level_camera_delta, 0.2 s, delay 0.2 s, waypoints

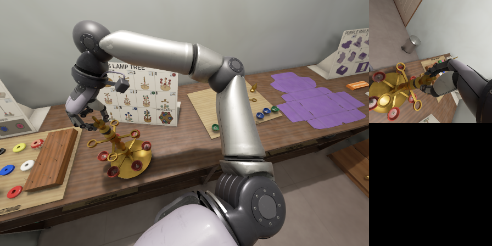R -243 281 204, 1 100 0, -78 1 -62, 21, tips 11 21 104, 20 55 106, 6 55 105, -8 34 51. Base. Head -31 54. Camera 557, 0 81 59, 100 0 0

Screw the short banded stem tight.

R500500500500611501486t502504499i499497499m500499500r500501498 B500501500
